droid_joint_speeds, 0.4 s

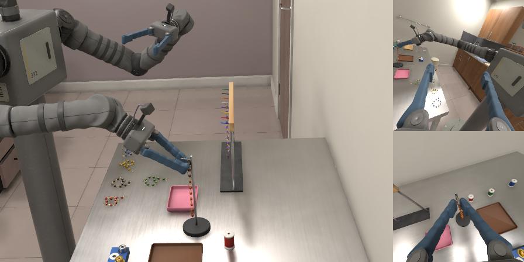R joints 81 57 -81 81 -133 46 20, 788 -410 199, 82 6 -56, 7 -100 0, 8. L joints 42 32 -13 102 -85 104 -69, 452 103 349, -27 -96 -7, -95 25 17, 124. Camera 1223 -1487 871, -31 84 -44, 95 32 -6

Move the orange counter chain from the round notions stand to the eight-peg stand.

[0.00, 0.00, 0.00, 0.00, 0.00, 0.00, 0.00, 0.91, 0.00, 0.00, 0.00, 0.00, 0.00, 0.00, 0.00, 0.00]
